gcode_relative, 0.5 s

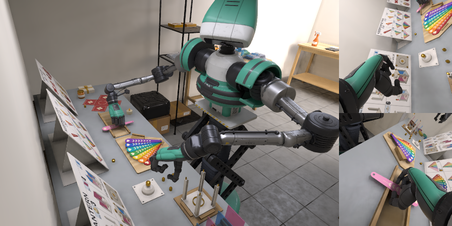R 430 -351 9, -1 1 -100, -1 100 1, 13, tips 17 26 106, 18 65 107, 7 44 73, -10 41 65, -21 39 59. L 513 278 202, 30 4 -95, -49 86 -12, 19, tips 16 -23 106, 17 -71 108, 7 -43 74, -10 -40 66, -22 -39 59. Base. Camera 800 743 747, -47 -73 -49, -86 51 6

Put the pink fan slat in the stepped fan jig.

T1 G91 G1 X-0.5 Y0.3 Z2.6 A0.0 B0.0 C0.0 S0.0
T1 M100 (thumb) 1.0 5.3 -0.9
T1 M100 (index) 1.0 -4.9 -0.7
T1 M100 (middle) 0.0 0.1 -4.5
T1 M100 (ring) 0.1 -0.1 -3.9
T1 M100 (little) -0.1 0.1 -3.4
T2 G91 G1 X0.0 Y0.0 Z0.0 A0.0 B0.0 C0.0 S20.0
